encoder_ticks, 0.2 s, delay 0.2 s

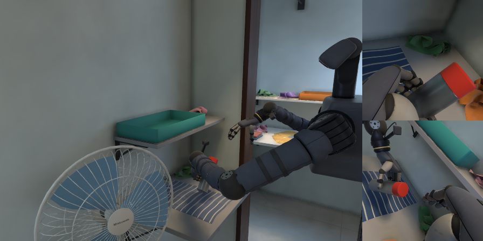R joints 31 57 -24 131 59 -68 19, 483 -192 1031, 20 13 -97, 81 54 24, 96, tips 15 -12 123, 21 106 124, 4 106 125, -13 107 122, -28 104 102. L joints 54 26 -65 76 85 -45 37, 587 -14 881, -36 -67 -65, -93 27 23, 44, tips 16 -19 124, 20 -78 125, 4 -78 125, -12 -78 121, -27 -77 109. Torso joints 713. Base. Camera 50 1109 1419, 52 -83 -21, -85 -53 0
2399,2697,1778,3537,2714,1278,2259,96,15,-12,123,21,106,124,4,106,125,-13,107,122,-28,104,102,2663,2347,1303,2910,3012,1533,2467,44,16,-19,124,20,-78,125,4,-78,125,-12,-78,121,-27,-77,109,713,0,0,2048

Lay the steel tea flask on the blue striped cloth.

2399,2698,1779,3537,2715,1279,2259,96,15,-12,123,21,106,124,4,106,125,-13,107,122,-28,104,102,2732,2340,1244,2905,2874,1479,2577,29,16,-46,117,20,-64,123,4,-70,123,-12,-75,121,-27,-77,109,713,0,0,2048
